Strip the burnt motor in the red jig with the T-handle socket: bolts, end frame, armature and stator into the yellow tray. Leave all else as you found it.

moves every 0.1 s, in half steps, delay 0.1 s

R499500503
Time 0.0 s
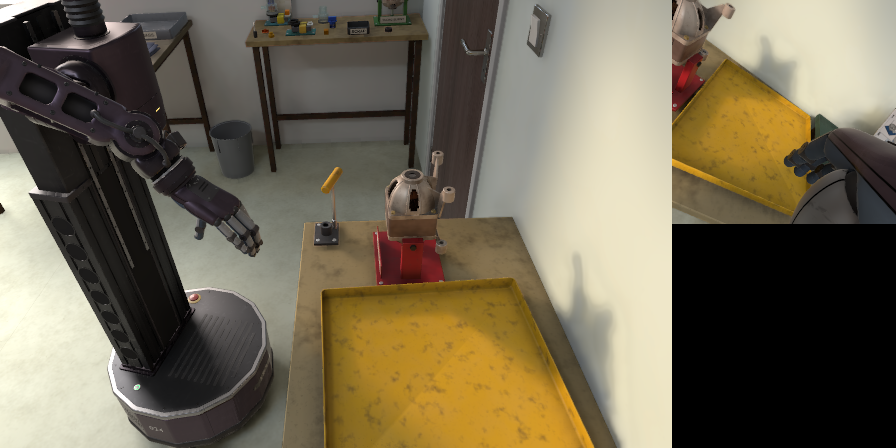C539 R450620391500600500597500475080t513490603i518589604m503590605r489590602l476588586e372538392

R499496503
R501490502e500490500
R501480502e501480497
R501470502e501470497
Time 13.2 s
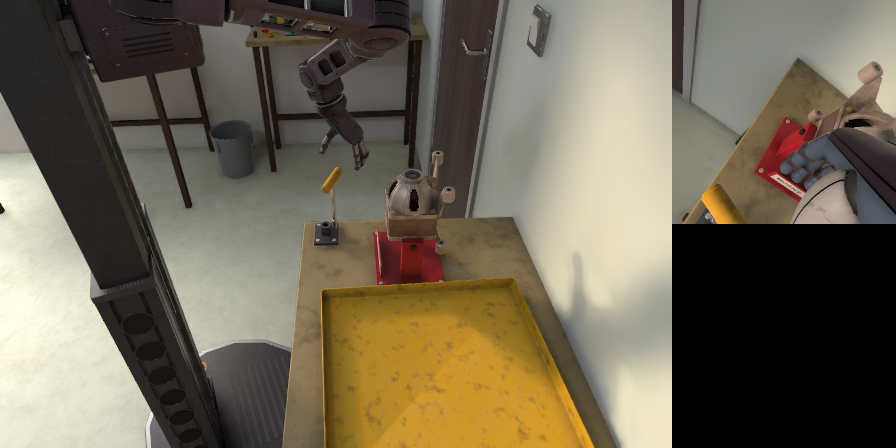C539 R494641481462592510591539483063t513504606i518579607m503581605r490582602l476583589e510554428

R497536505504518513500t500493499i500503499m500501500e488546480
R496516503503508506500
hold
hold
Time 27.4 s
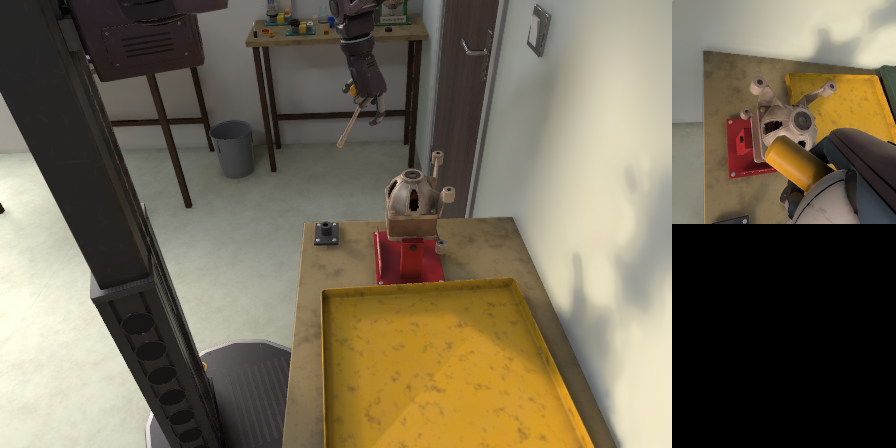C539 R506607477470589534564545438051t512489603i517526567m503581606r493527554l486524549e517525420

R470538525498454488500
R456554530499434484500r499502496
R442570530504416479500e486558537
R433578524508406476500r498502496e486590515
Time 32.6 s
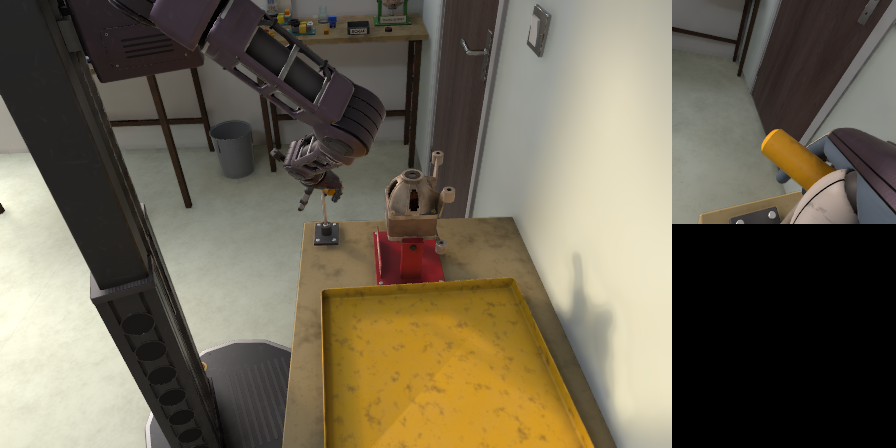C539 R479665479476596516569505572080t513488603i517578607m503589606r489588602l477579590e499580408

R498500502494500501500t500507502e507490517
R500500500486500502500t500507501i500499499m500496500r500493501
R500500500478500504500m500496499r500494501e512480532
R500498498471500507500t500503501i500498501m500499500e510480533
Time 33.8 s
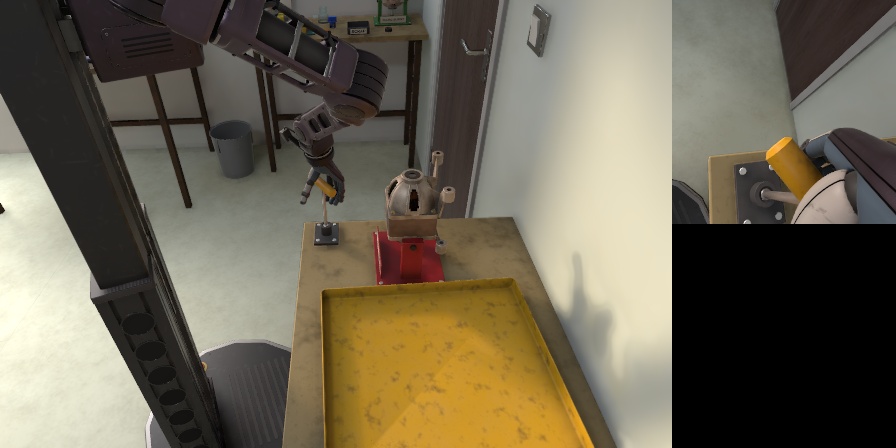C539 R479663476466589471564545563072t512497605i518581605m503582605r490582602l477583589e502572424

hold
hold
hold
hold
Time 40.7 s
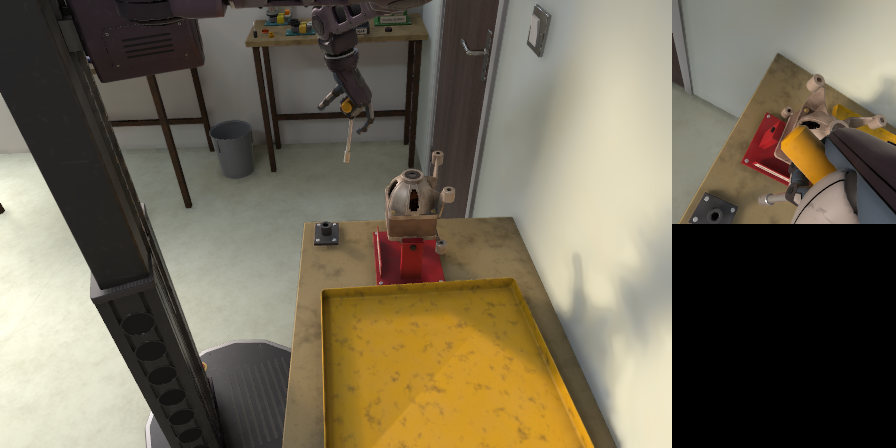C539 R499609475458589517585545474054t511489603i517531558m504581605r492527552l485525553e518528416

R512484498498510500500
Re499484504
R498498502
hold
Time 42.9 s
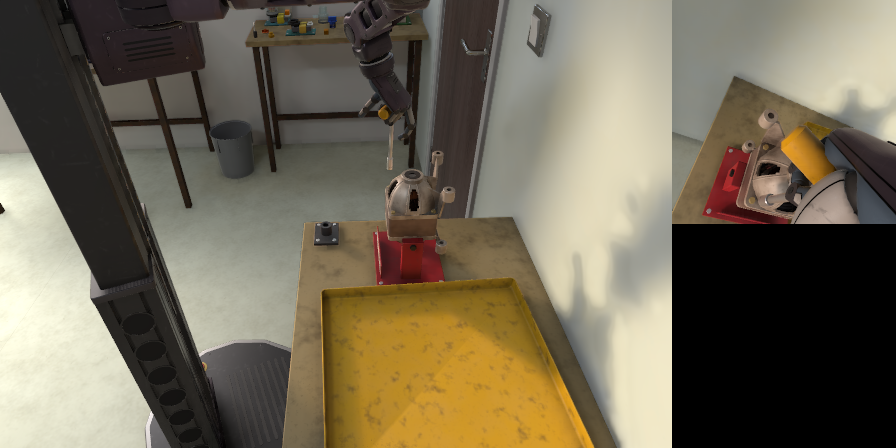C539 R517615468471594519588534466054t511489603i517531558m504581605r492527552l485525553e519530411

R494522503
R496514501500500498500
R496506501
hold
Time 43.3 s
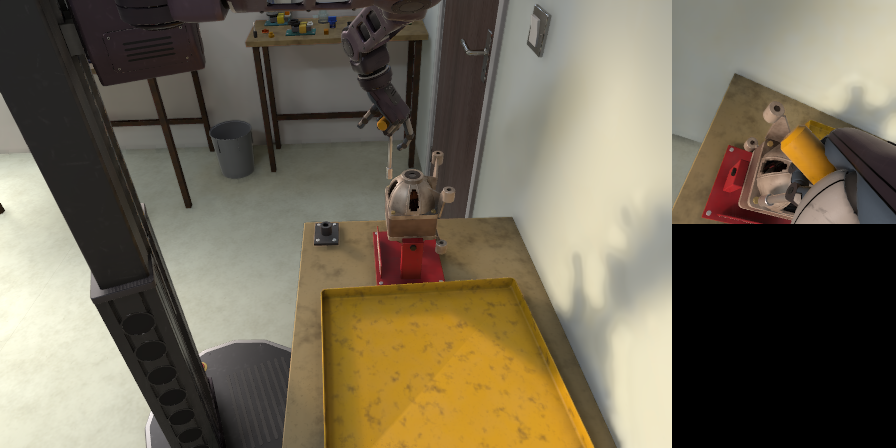C539 R517619468472594519588533466054t511489603i517531558m504581605r492527552l485525553e519532413

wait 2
R498498502
R498502502
R498506502
R498512502
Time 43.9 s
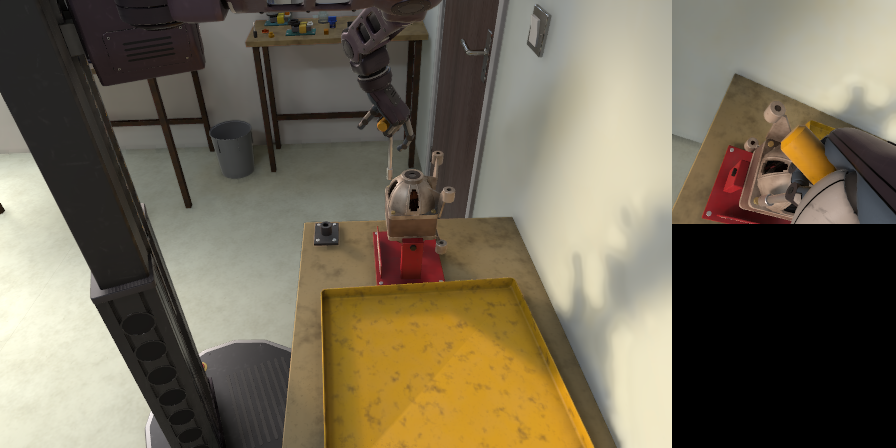C539 R517620468472594519588533466054t511489603i517531558m504581605r492527552l485525553e519533413

R498518502
R496518501500502498500
R498514500
R498508502
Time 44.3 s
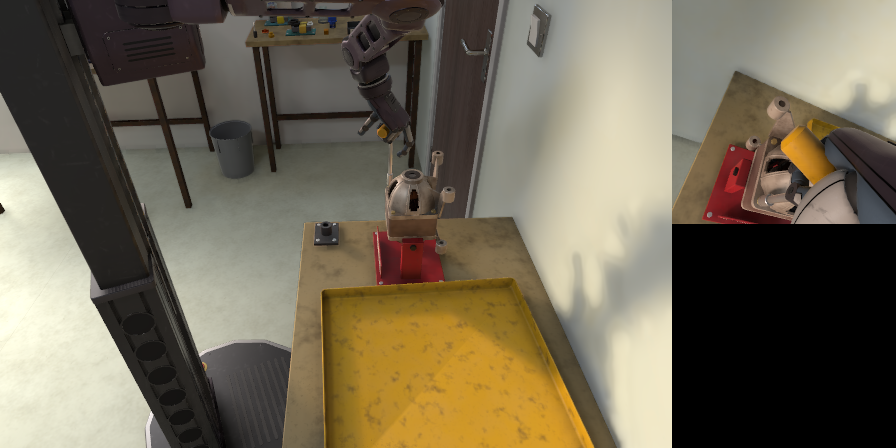C539 R517623468473594519588532465054t511489603i517531558m504581605r492527552l485525553e518536414

R496504503
R496502501
R498504500
R498504500
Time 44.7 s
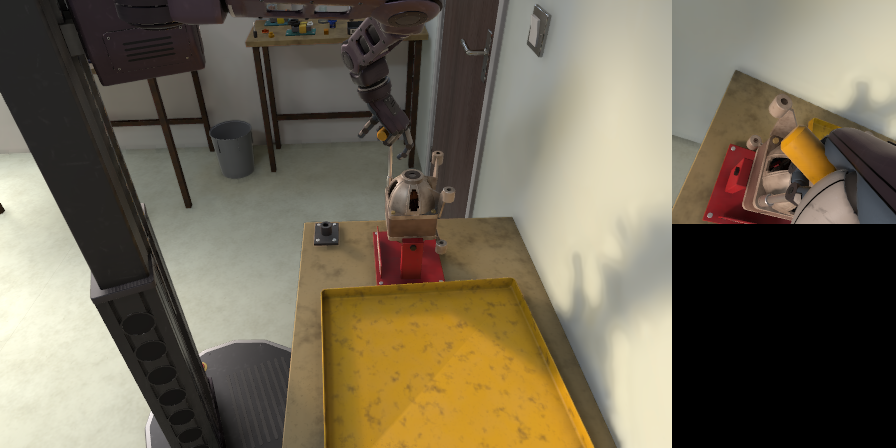C539 R517625468473594519588532465054t511489603i517531558m504581605r492527552l485525553e518537414

R498502502
R498500502
hold
R496500501
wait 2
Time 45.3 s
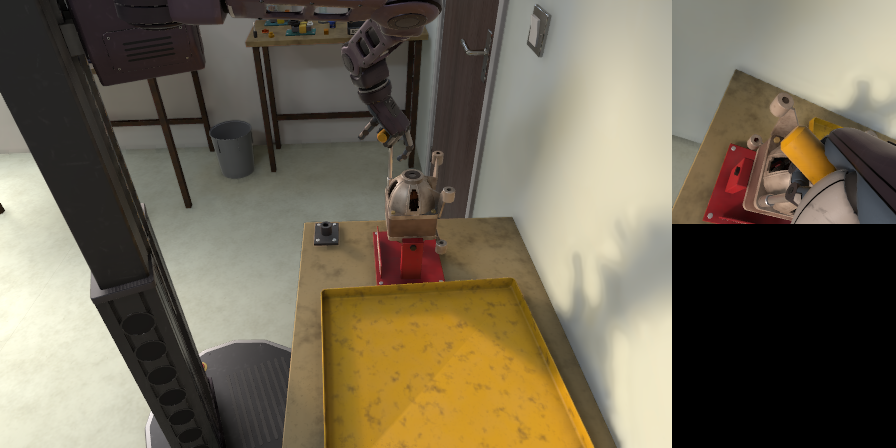C539 R517625468473594519588532465054t511489603i517531558m504581605r492527552l485525552e518537414

R498498500500496500500
R498498500500492500500
R496500501498486500500
R494500501498478500500i501502497r500503498
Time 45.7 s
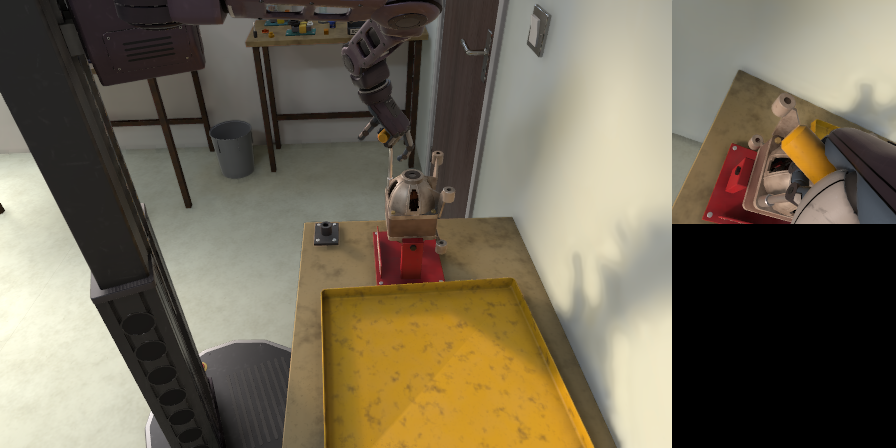C539 R517625468472594517590532470054t511489603i517531558m504581605r492527552l485525552e518537414

R494500499500470500500r500504499l501501498
R493500497500464500500i501502497e502506477
R491500497500460500500i500502497r499504500
R493500495500456500500i499502496r498504500
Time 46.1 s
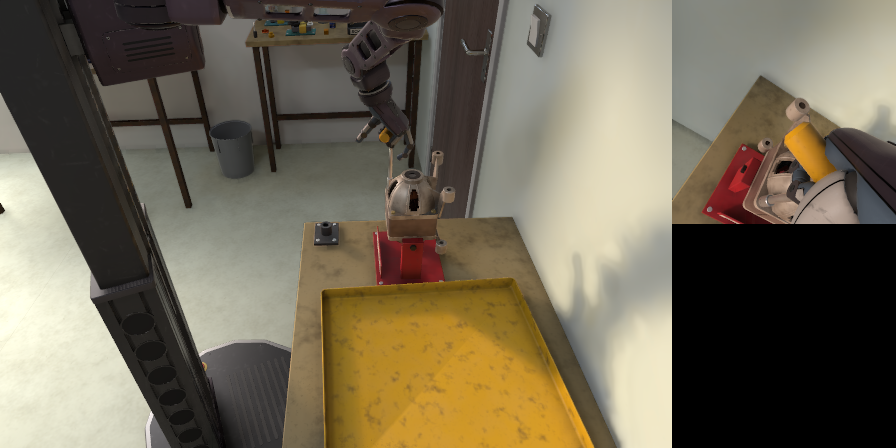C539 R516625467469594511594532490055t511489603i518534556m504581605r493527553l486524553e518538410

R493502495500454500500i498502495r497504500e501504473
R493502495500450500500
R493500495500442500500i501503498r500503497e501498473
R495500493500430500500i502503498r501502496e500502467
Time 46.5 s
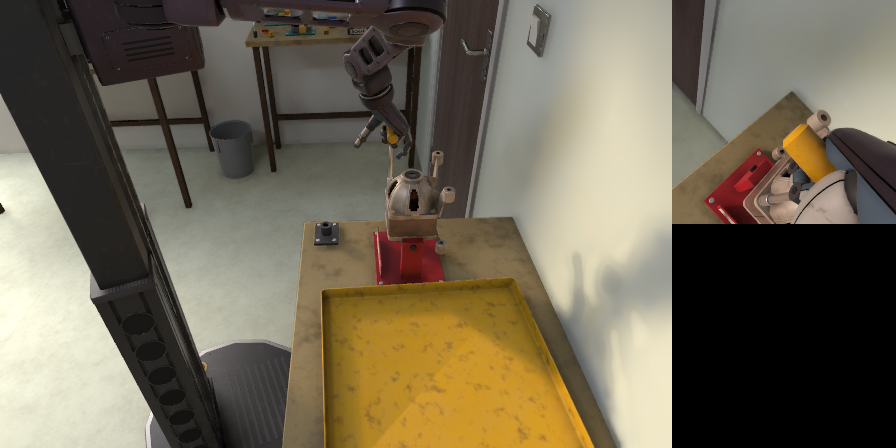C539 R515625466467594499592532523055t511489603i516533555m504581605r492528553l484525552e519538405

R494500489498412500500i503503499r501502495e500502464
R495500485498398500500e500490467
R499500484500392500500r500503497l501501499e502472489
R504500485500392500500i500503497r499503498e503458516
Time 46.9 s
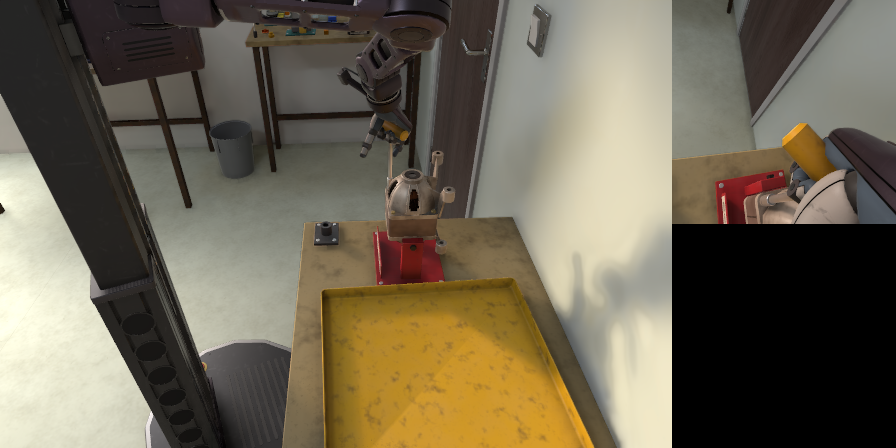C539 R515625462476594478555533577055t511489603i519534555m504581605r493528551l485525551e519535400

R506500489500400500500
R509500492500412500500e501494504
R509498494500416498500i499501498r499503498e498540474
R508498490498406500500i499502497r499504499e495558470
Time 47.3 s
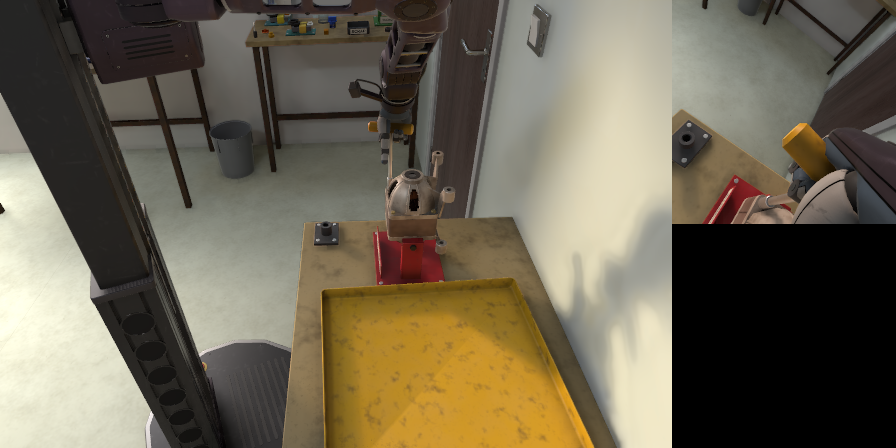C539 R517625460496594467494532594055t511489603i518534555m504581605r493528551l485526551e519534400

R512498490498398500500i498503497r498504500
R514498498500392500500
R513498504500388500500
R514498508500384500500e498514547
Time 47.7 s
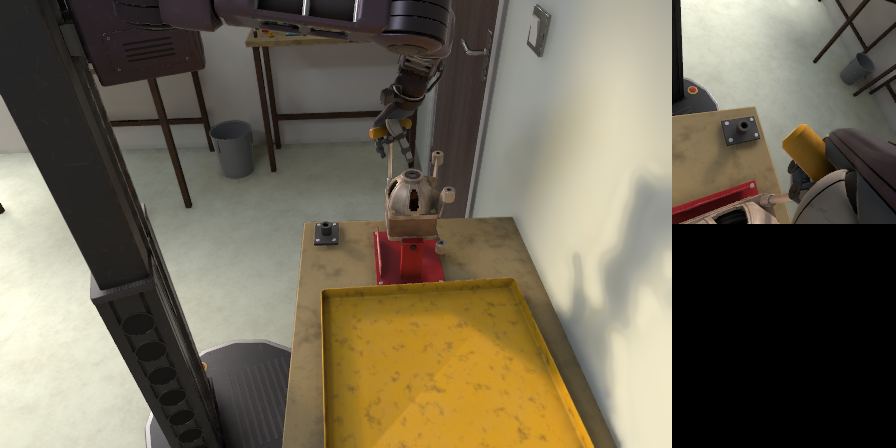C539 R522625458519594473429533563055t511489603i516534555m504581605r491529552l484526551e518543403

R514498510500384498500i502502497r500503498e497506551
R512498510500386498500e497498555
R508498513500384500500e495494554
R505496517500384500500e494494548
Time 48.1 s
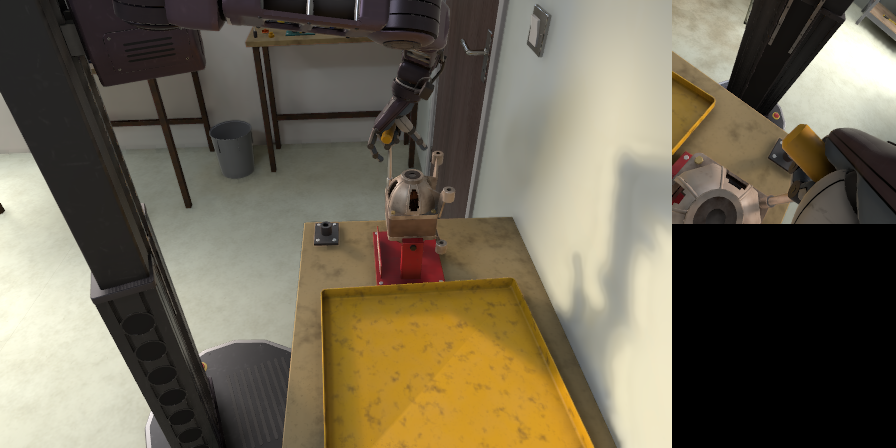C539 R525625461533594497406532488055t511489603i517534554m504581605r492529552l484526551e517543414

R503498520500386498500e493480552
R499498518500384498500e494472548
R497498519500386500500e495480531
R493498515498394500500e497490519
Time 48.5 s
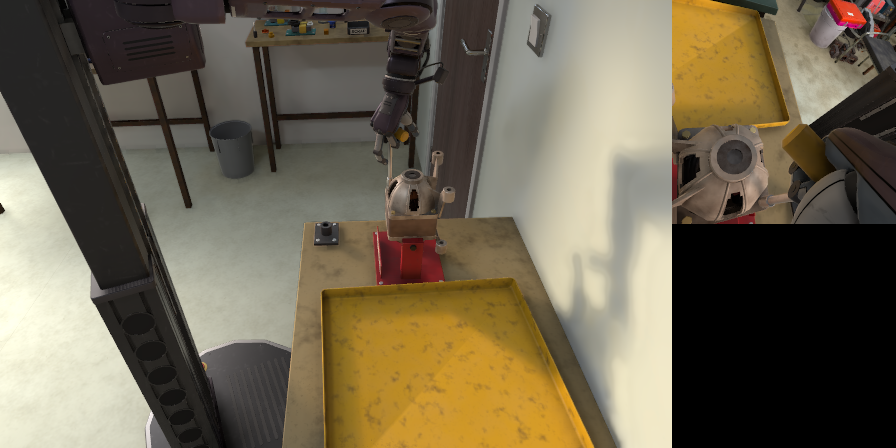C539 R525625466524594523447533422055t511489603i517533554m504581605r492529552l484526551e516539423

R490496514500406500500e498486514
R492498510500430500500e499486506
R493498507500456500500e499490506
R494496503500478500500
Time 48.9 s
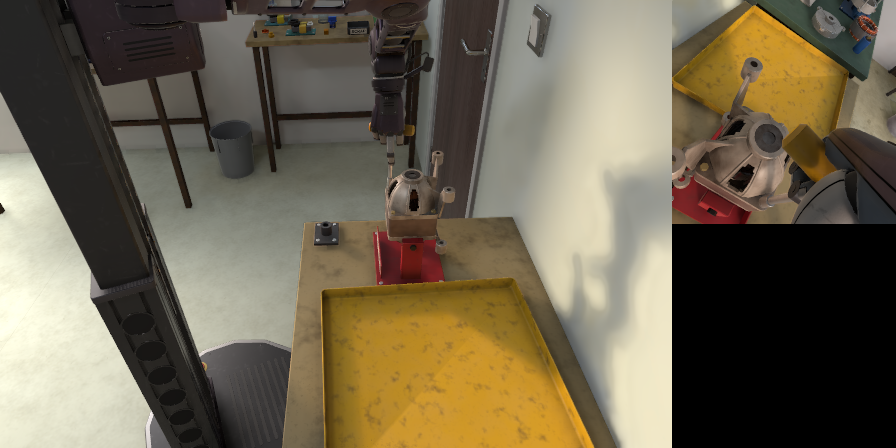C539 R524625468510594532495532406055t511489603i517533554m504581605r492529552l484526551e516536425

R496492503
R496490501
R496490501
hold
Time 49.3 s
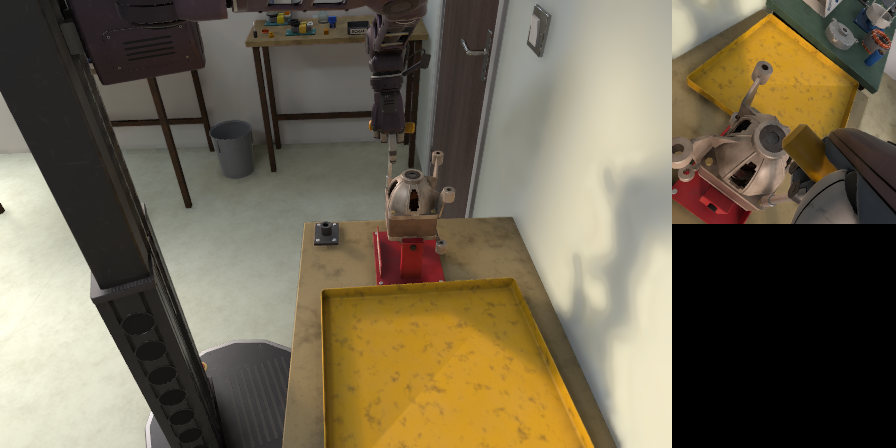C539 R524624468509594532497533406055t511489603i517534555m504581605r492529552l484526551e516535424

hold
hold
R500498498498514500500
R501498496498532500500
R503498491500558500500
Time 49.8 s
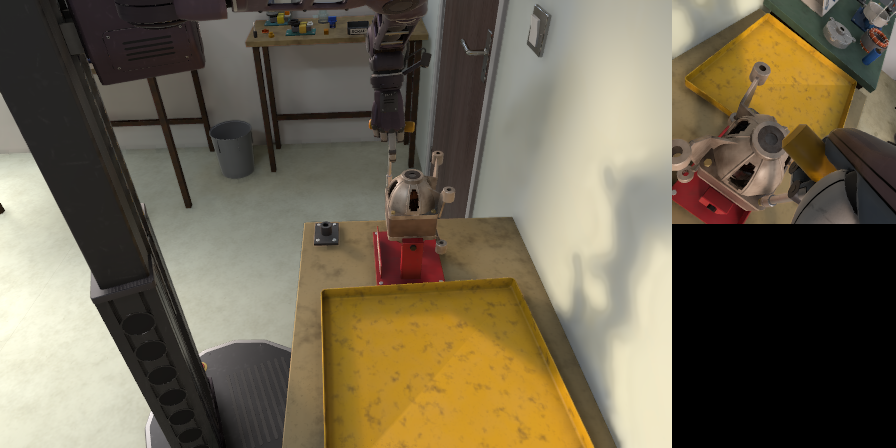C539 R524623468511594531490532406055t511489603i517534555m504581605r492529552l484526551e516536424

R504498487502582500500
R504498485500602498500e503514481
R499500482500610500500e504508479
R495500483500614500500e505506473
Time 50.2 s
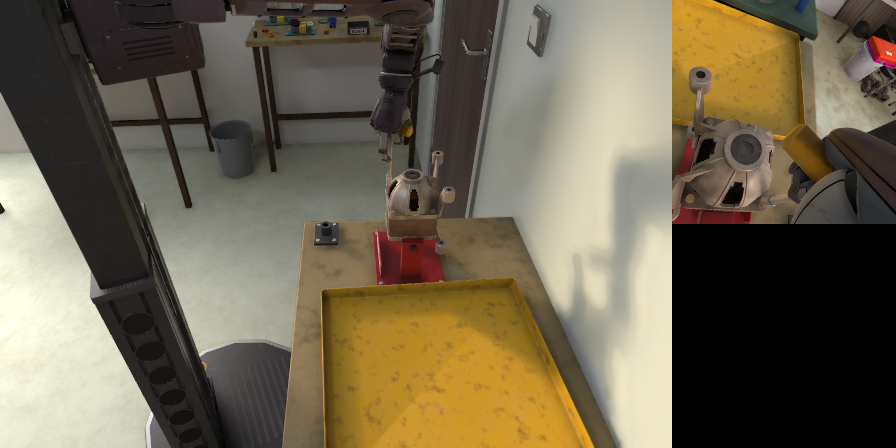C539 R526623465528594519437533430055t511489603i517534555m504581605r492529552l484526551e517539421

R493498483500616500500e507506460
R489498484500616500500e509504456
R485498484500614500500e508494452
R482498489500614500500e506488452
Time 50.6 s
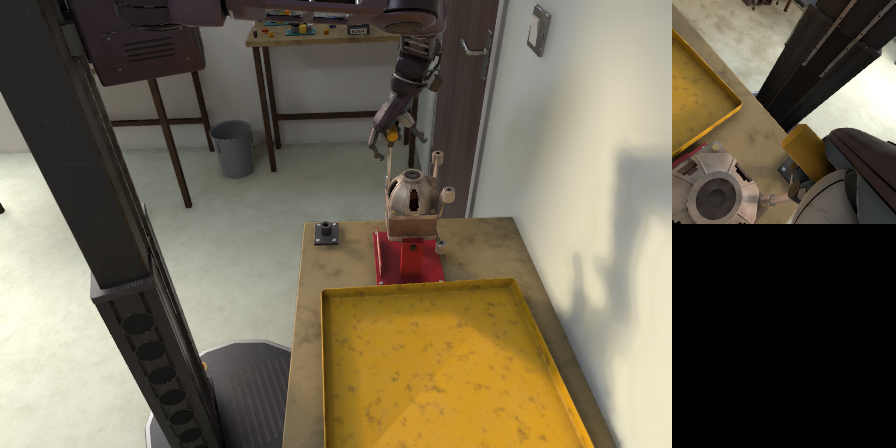C539 R525624460532594492406533502055t511489603i517534555m504581605r492529552l484526551e518539412

R481498493500614500500e505484457
R479498497498616500500e503482457
R478498500500614500500e502488455
R480498503500606500500
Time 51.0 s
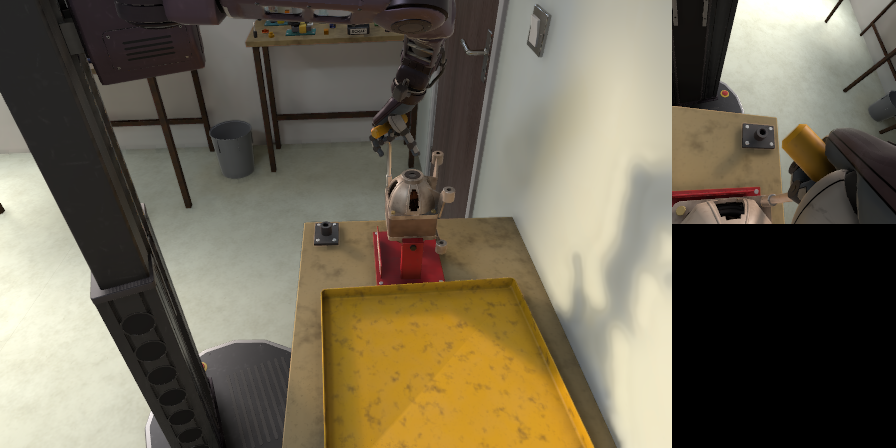C539 R521623458515594469440533573055t511489603i517534555m504581605r492529552l484526551e519535402

R483498507500598502500
R484498511500594502500e499494480
R482498513500594500500e495530460
R484500513502600500500e490560453
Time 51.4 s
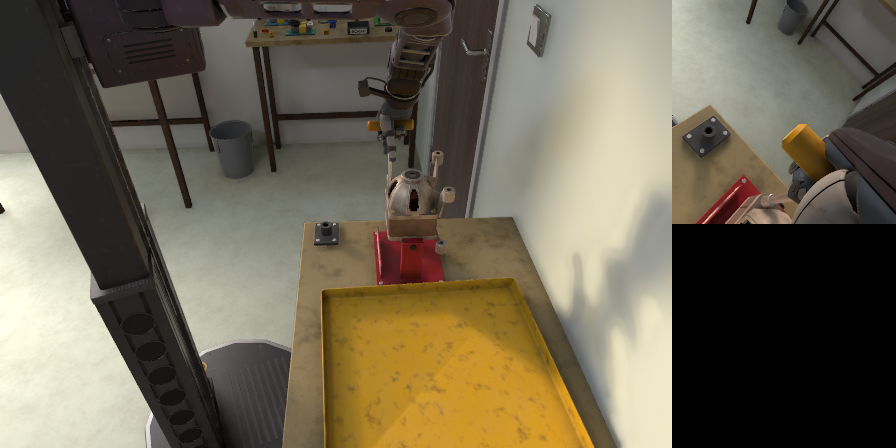C539 R516623459491594467502533594055t511489603i517534555m504581605r492529552l484526551e519535397

R490500514502608500500e490556463
R497498517500614498500
R498498523500616498500
R500498524502618498500e496532521
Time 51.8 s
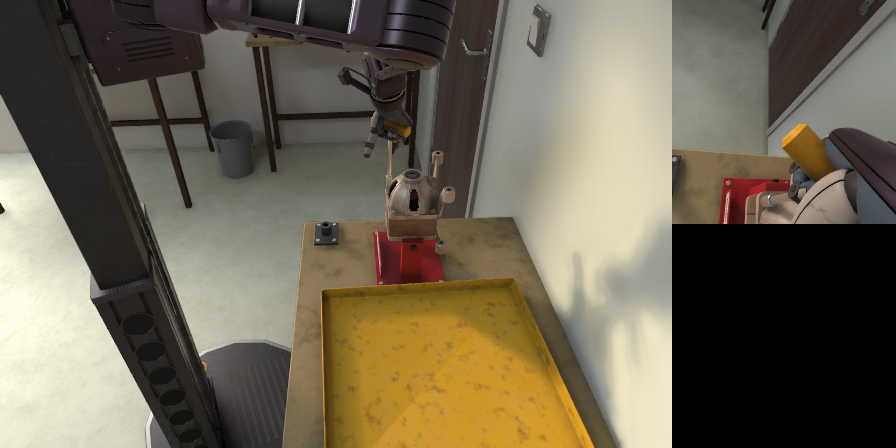C539 R514623462470594484569533564055t511489603i517534555m504581605r492529552l484526551e517546394

R504500522502618500500e498522537
R507500519502614500500e504496556
R509500515500606498500e508472568
R510498512500592498500e507460566
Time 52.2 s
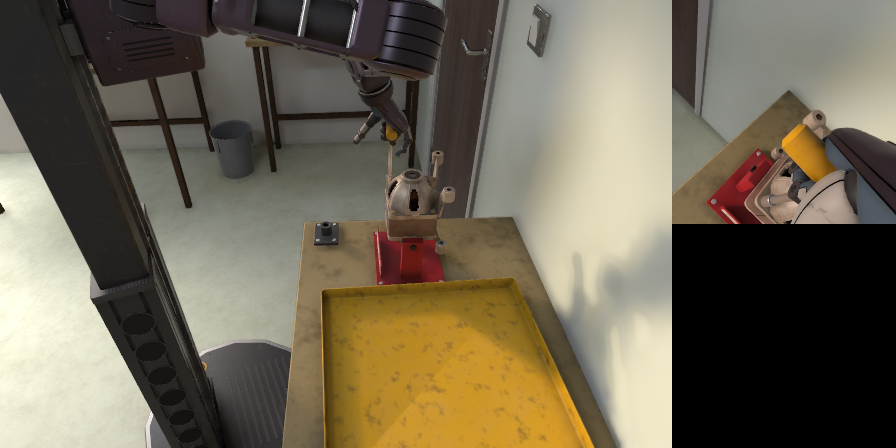C539 R516623467469594512594533491055t511489603i517534555m504581605r492529552l484526551e517546405

R508498509500568500500e503468552
R505496503500542500500e501474532
R502498500500520498500
R498498500
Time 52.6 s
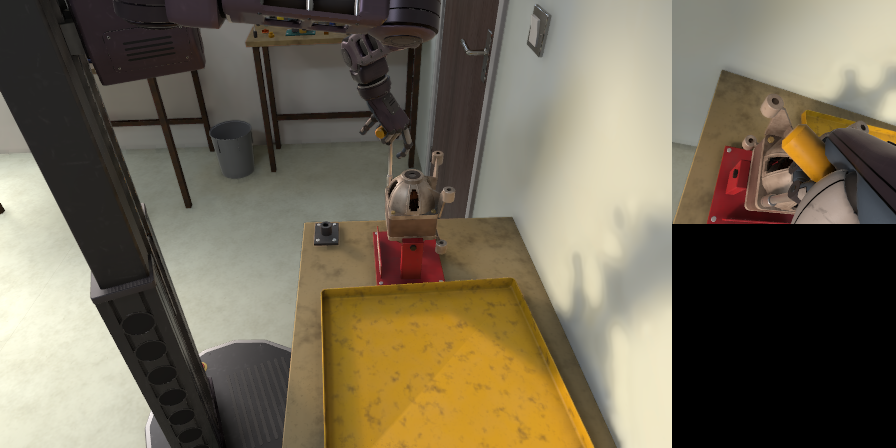C539 R518623469477594525581532452055t511489603i517534555m504581605r492529552l484526551e518541412

hold
hold
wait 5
R496500503
hold
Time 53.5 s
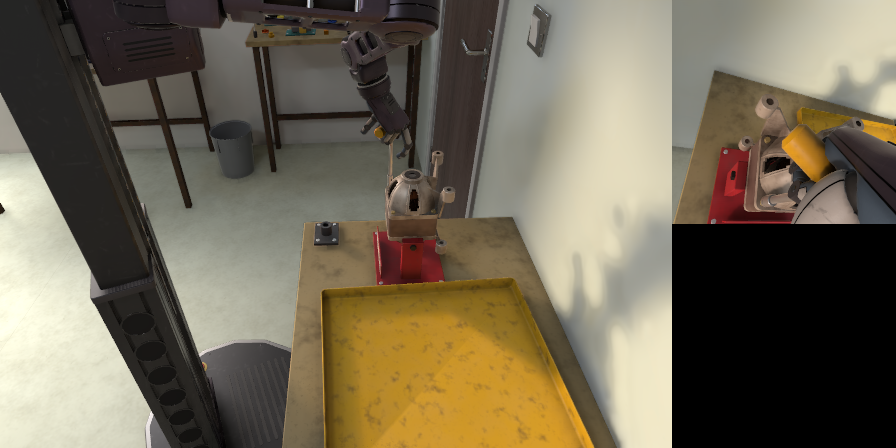C539 R518624469478594525581532451055t511489603i517534555m504581605r492529552l484526551e518541412

R496502503
R498506502
R498506500
R496504501
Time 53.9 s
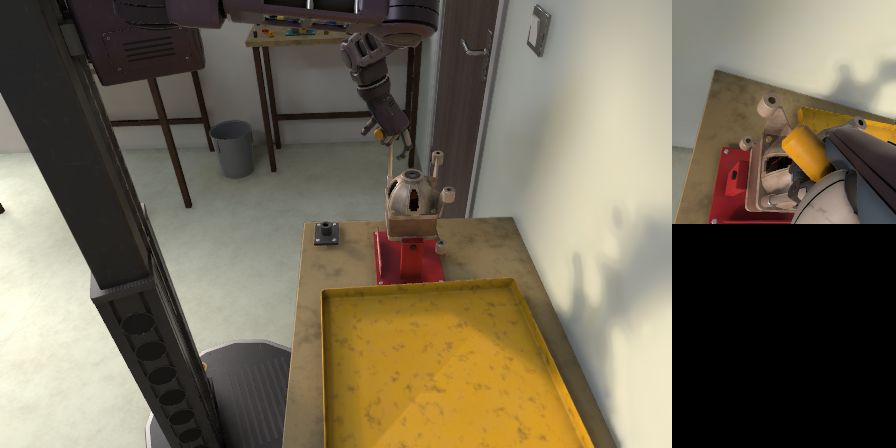C539 R518625469478594525581532451055t511489603i517534555m504581605r492529552l484526551e518542413

hold
hold
hold
R496498501500486500500
R494498499500468500500
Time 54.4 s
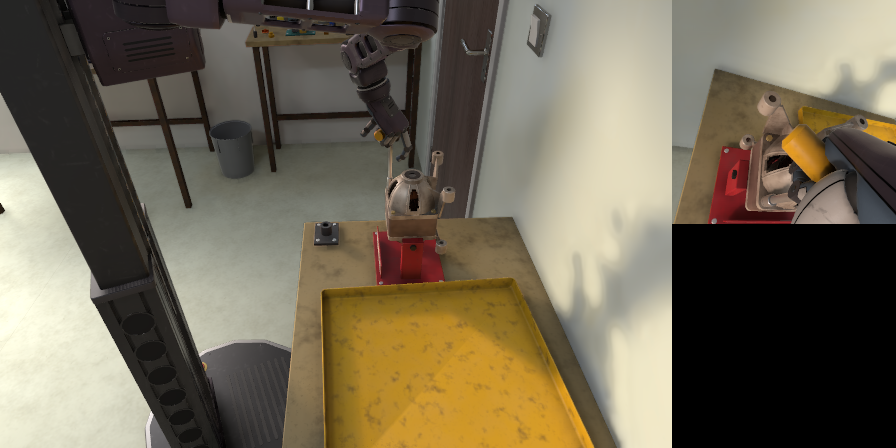C539 R518625469477594524582532452055t511489603i517534555m504581605r492529552l484526551e518542412

R489498496500442500500e505482481
R486498492500418500500e506472477
R486498488500400500500e506476462
R487498484498388500500e504488451
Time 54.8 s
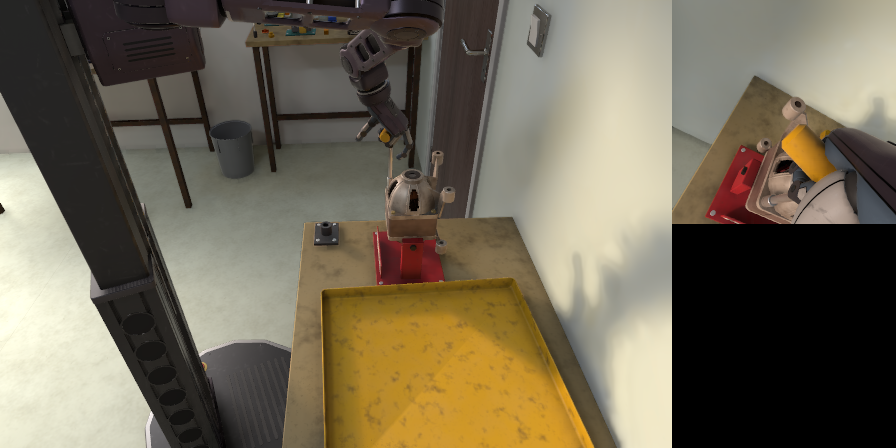C539 R516625468469594511595532495055t511489603i517534555m504581605r492529552l484526551e519538407

R491498483498382500500e501494449
R495498483500384500500e500494451
R499498482500388500500e500484478
R501498484500392500500
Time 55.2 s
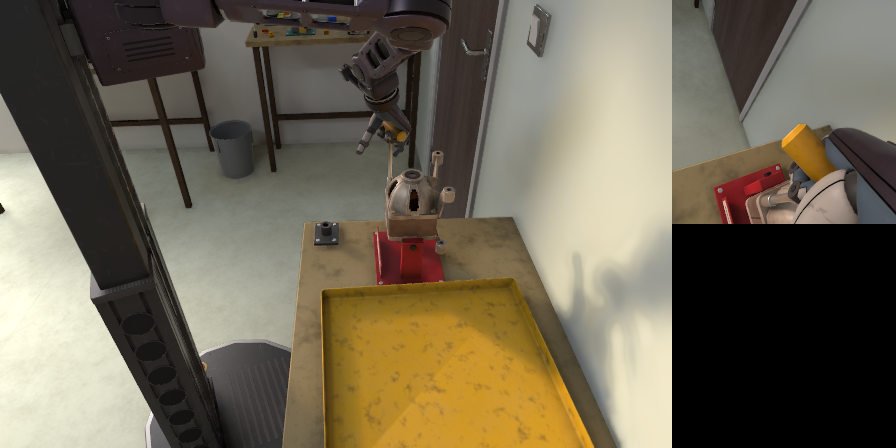C539 R514625462471594483566533568055t511489603i517534555m504581605r492529552l484526551e519536399

R504496489500402500500
R509498492500410500500e501492504
R509498492500412498500e497534480
R508498490500406500500e494560475
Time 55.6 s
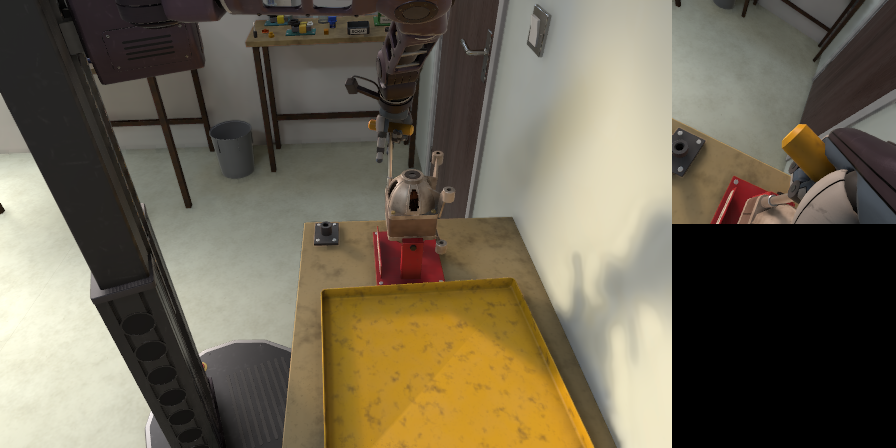C539 R517625460489594468506533594055t511489603i517534555m504581605r492529552l484526551e519535399

R512498490500398500500e495546497
R513500496500388500500e498528525
R515498504500384500500
R515498507500384500500
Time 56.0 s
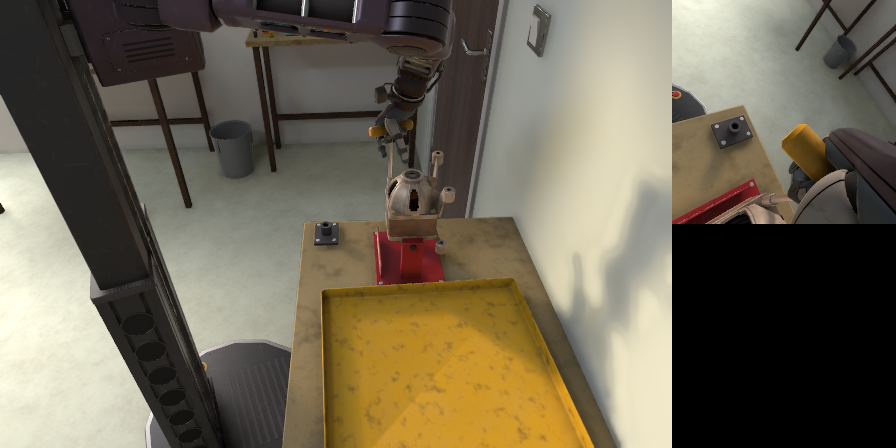C539 R521625458514594470439532572055t511489603i517534555m504581605r492529552l484526551e518543402

R516498509500382500500e498506559
R512498512500382500500e497496563
R511496516500382498500e494494558
R507496519500382498500e493486556
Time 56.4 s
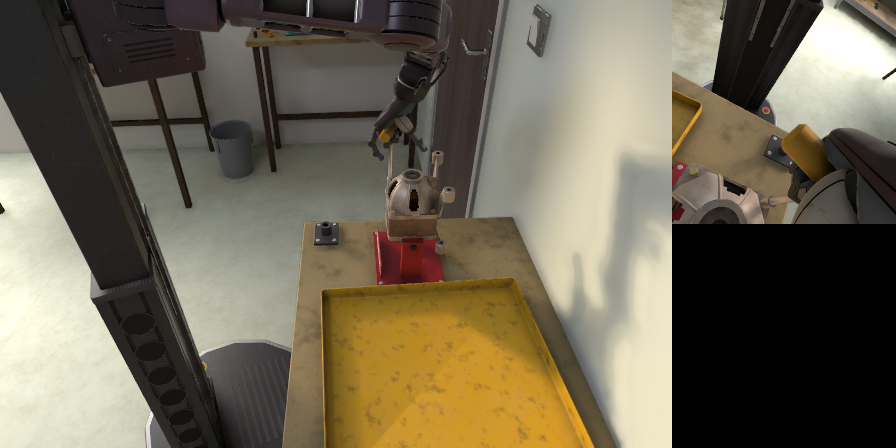C539 R525625460532594491405532501055t511489603i517534555m504581605r492529552l484526551e517543414

R503498520500384500500e493478554
R499498520500384500500e493480544
R496498521500384498500e495486529
R491500518500390500500e497488519
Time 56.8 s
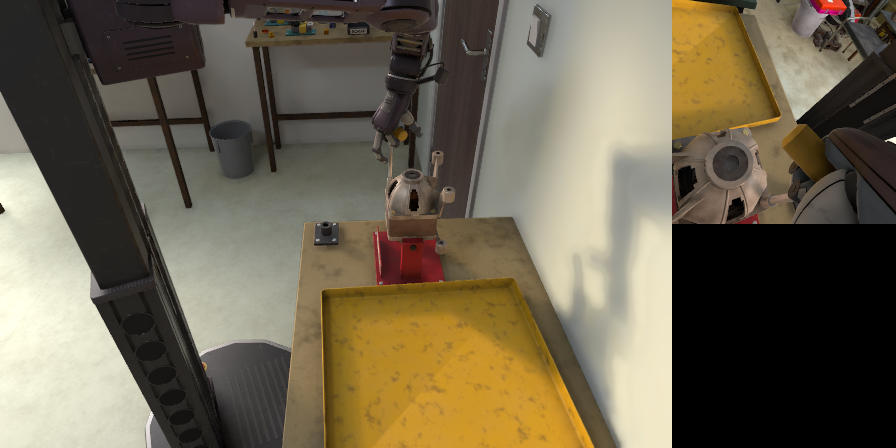C539 R526625466528594519438533428055t511489603i517534555m504581605r492529552l484526551e516539423

R488498514500402500500e500484510
R490496512500426500500e499484508
R491498508500452500500
R493496505500474500500
